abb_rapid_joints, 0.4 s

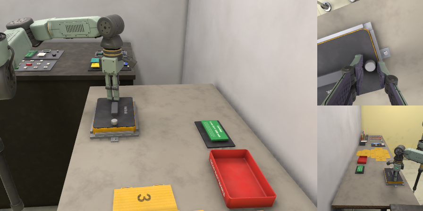R joints -98 95 77 127 78 97 -11, 536 210 62, 0 0 -100, 32 95 0, 26. Torso joints 613. Base. Camera 566 -630 459, 14 87 -47, 99 -14 3
MoveAbsJ [-97.8,95.2,76.6,126.6,77.7,97.5,-11.4], vmax, fine, tool0;
g_MoveTo 25.7;
Set_torso [613.5];
Set_base [0.0,0.0,0.0];

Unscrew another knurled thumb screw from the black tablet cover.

MoveAbsJ [-98.0,95.6,77.1,126.8,77.8,96.8,42.9], vmax, fine, tool0;
Set_torso [615.8];
Set_base [0.0,-0.1,0.0];
